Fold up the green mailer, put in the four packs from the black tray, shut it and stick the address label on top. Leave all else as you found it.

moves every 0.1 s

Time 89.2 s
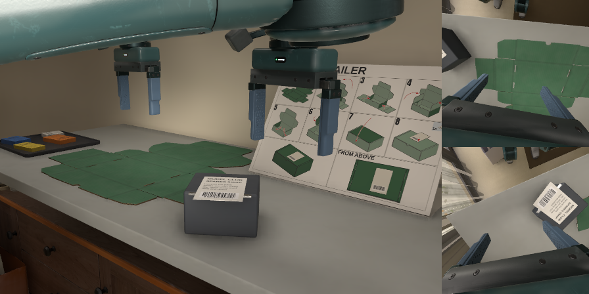C513 R523532392500600500435500576110e514486317 L455532471501600500435500576110e381487472

B512530510
B512533511
B513535512
L500500500 B514537513
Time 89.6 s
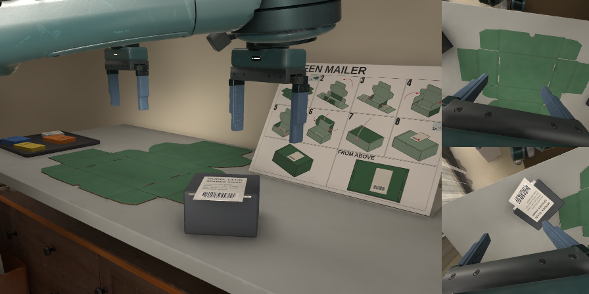C513 R516532410500600500433500574110e510486334 L446532487501600500433500574110e372487486

B515538513
B515539513
B515539513
B514539513
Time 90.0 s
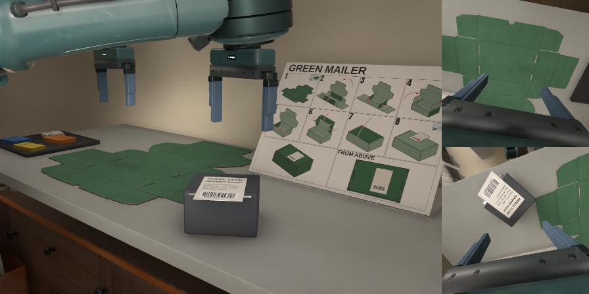C513 R508532432500600500430500571110e505486356 L435532506501600500430501571110e361487501

B514538513
B514537513
B514536512
R500500500 B513534511
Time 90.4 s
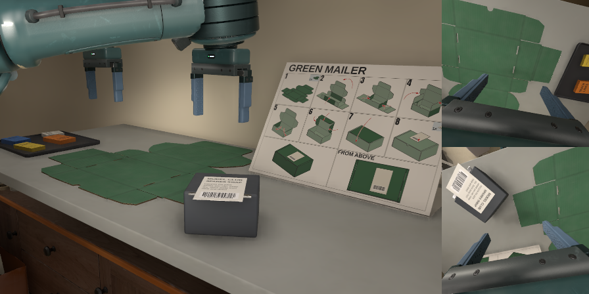C513 R499532452500600500427500569110e499486376 L423532523501600500427501569110e350487516

B512531511
B510527510
B509524508
B508521507
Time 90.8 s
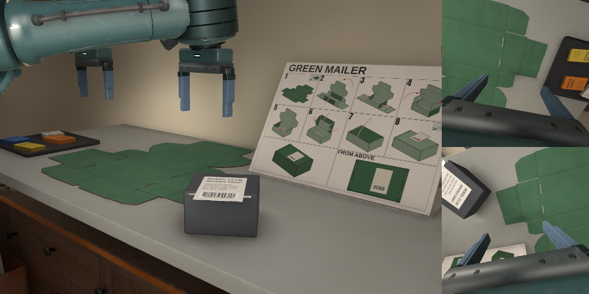C513 R492532466500600500425500567110e493486391 L414532536501600500425501567110e340487527

B507517506
B505512504
B503508502
hold
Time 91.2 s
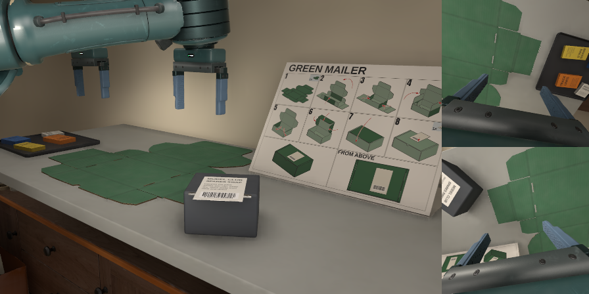C513 R489532472500600500425500566110e491486398 L411532541501600500425501566110e336487532

hold
hold
hold
hold
